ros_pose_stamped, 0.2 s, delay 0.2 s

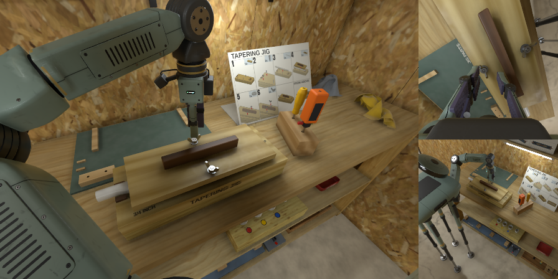R 608 -167 179, 0 1 -100, -89 45 0, 36. Base. Camera 233 -35 476, 68 -32 -66, -42 -91 0
pose: {position: {x: 0.6085, y: -0.1668, z: 0.1793}, orientation: {x: -0.523, y: 0.852, z: 0.003, w: 0.002}}
gripper: {position: 0.0356}
base: {forward: 0.0000, left: 0.0000, turn_left: 0.000}

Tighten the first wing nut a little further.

pose: {position: {x: 0.6224, y: -0.1666, z: 0.1629}, orientation: {x: -0.661, y: 0.750, z: 0.000, w: 0.002}}
base: {forward: 0.0000, left: 0.0001, turn_left: 0.000}
